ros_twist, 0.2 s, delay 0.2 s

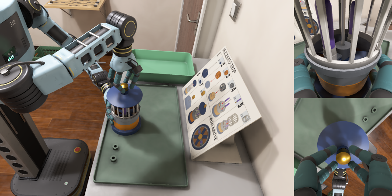R 540 -96 221, -1 0 -100, -73 -68 0, 21, tips 19 -19 131, 19 19 131, -19 19 131, -19 -19 131. L 535 -90 61, 59 -78 -20, -80 -60 0, 106, tips 18 61 131, 19 -61 131, -19 -60 132, -19 59 132. Base. Camera 629 -642 673, -1 73 -68, 100 4 4

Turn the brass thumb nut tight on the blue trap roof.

right_twist: {linear: {x: 0.001, y: 0.000, z: 0.003}, angular: {x: 0.03, y: -0.02, z: 2.16}}
right_gripper: {position: 0.022}
right_thumb: {thumb_x: 0.000, thumb_y: 0.000, thumb_z: 0.000}
right_index: {index_x: 0.000, index_y: 0.000, index_z: 0.000}
right_middle: {middle_x: 0.000, middle_y: 0.000, middle_z: 0.000}
right_ring: {ring_x: 0.000, ring_y: 0.000, ring_z: 0.000}
left_twist: {linear: {x: 0.000, y: 0.000, z: 0.000}, angular: {x: 0.00, y: 0.00, z: 0.00}}
left_gripper: {position: 0.091}
left_thumb: {thumb_x: 0.000, thumb_y: 0.000, thumb_z: 0.000}
left_index: {index_x: 0.000, index_y: 0.000, index_z: 0.000}
left_middle: {middle_x: 0.000, middle_y: 0.000, middle_z: 0.000}
left_ring: {ring_x: 0.000, ring_y: 0.000, ring_z: 0.000}
cmd_vel: {linear: {x: 0.000, y: 0.000}, angular: {z: 0.00}}
